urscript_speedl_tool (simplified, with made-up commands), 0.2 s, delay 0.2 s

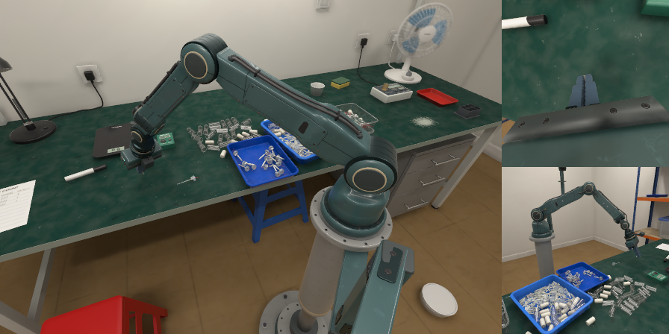R -374 573 641, -39 88 28, 70 9 71, 3. Camera 624, 0 66 75, 100 0 0

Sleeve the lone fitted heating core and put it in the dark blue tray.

speedl(in_tool([-0.086, 0.008, -0.064, 0.70, 0.24, -1.07]), a=5)
rq_move(254)
